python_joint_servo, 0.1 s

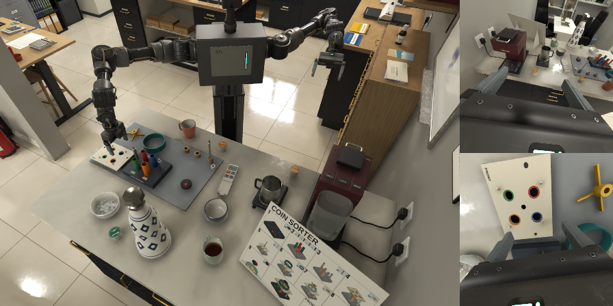R joints 115 66 -129 86 -77 10 44, 464 -585 94, -2 -3 -100, -90 44 0, 98. L joints 80 128 -62 144 -24 16 -79, 338 432 362, 84 -41 -36, -46 -88 -8, 110. Torso joints 807. Base. Camera 1453 -108 1090, -67 5 -74, 8 100 0
right.servo_j([2.014, 1.147, -2.249, 1.506, -1.340, 0.168, 0.776])
right.gripper.move(0.098)
left.servo_j([1.395, 2.235, -1.086, 2.513, -0.425, 0.273, -1.387])
left.gripper.move(0.110)
torso.move(0.807)
base.move(0.000, 0.000, 0.000)

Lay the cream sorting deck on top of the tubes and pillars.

right.servo_j([1.956, 1.184, -2.233, 1.484, -1.279, 0.169, 0.838])
left.servo_j([1.395, 2.234, -1.087, 2.512, -0.425, 0.273, -1.388])
